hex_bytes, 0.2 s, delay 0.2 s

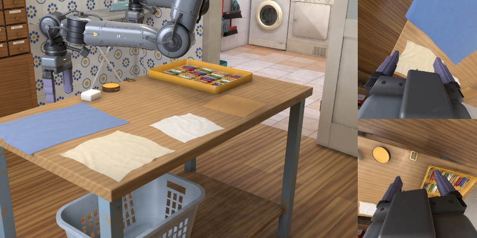R -195 437 2147, -5 100 3, 25 -2 97, 87. L -361 454 1374, 0 100 0, 28 0 96, 94. Base. Camera 644, 0 36 93, 100 -1 0

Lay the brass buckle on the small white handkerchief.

80D7D19407B190D9484437589808E98067FF9C882E800800800
